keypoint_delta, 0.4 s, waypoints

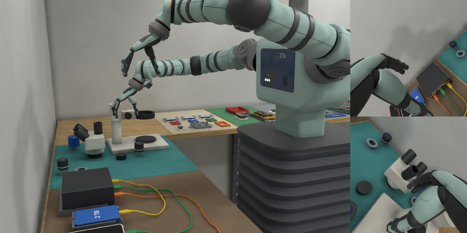R -206 297 1321, 6 100 4, -96 7 -26, 70, tips 13 -2 104, 17 81 105, 3 81 105. L -101 89 977, 0 100 0, 95 0 30, 81, tips 13 10 103, 18 -89 104, 3 -90 105. Base. Camera 464, 0 23 97, 100 1 0

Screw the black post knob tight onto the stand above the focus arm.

R492620430493507489482495494t500499500i500501500m500500500 L500500500 B500500500
